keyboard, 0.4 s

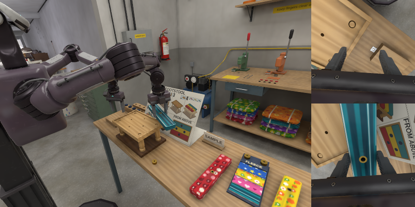R -14 392 733, -2 100 3, 93 1 37, 55. L -287 417 882, 0 100 0, -94 0 34, 69. Base. Camera 589, -4 41 91, 99 10 0

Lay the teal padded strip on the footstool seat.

R> a35 r4 w47 i1 q15 x13
